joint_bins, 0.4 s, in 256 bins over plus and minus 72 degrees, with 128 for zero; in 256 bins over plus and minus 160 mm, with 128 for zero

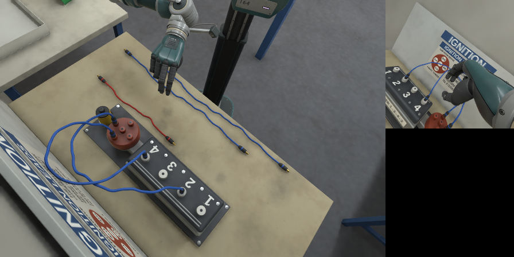R joints 34 67 -39 144 9 -75 70, 497 -193 374, 57 -2 -82, 82 -5 57, 32, tips 14 23 124, 24 71 125, 6 71 125, -10 40 66, -21 39 60. Torso joints 819. Base. Camera 873 -99 930, -43 1 -90, -22 97 12

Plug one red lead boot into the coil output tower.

129 127 127 128 128 127 127 86 128 128 128 128 128 128 128 128 128 128 128 128 128 128 128 128 94 71 128
